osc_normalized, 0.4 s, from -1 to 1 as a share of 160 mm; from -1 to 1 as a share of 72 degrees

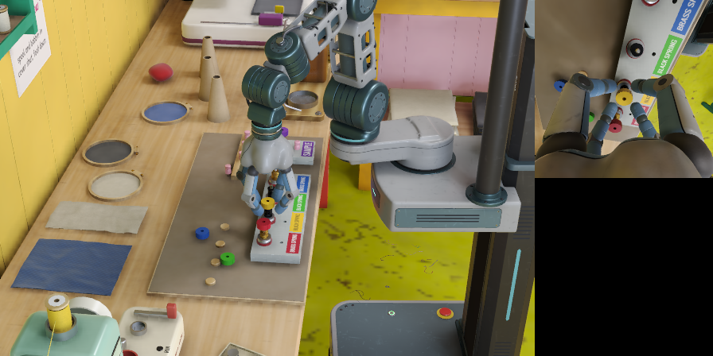R 414 285 81, 0 0 -100, -81 58 0, 40, tips 0 -30 157, 29 0 158, 0 29 157, -30 0 158. Base. Camera 366 1797 1096, 3 -84 -54, -100 -2 -1

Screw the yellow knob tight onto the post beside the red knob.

[-0.003, -0.002, 0.001, 0.002, 0.002, 0.666, 0.63, 0.000, 0.041, 0.000, -0.055, 0.000, 0.000, 0.000, -0.036, -0.002, 0.046, 0.000, 0.000, 0.000, 0.000, 0.000]
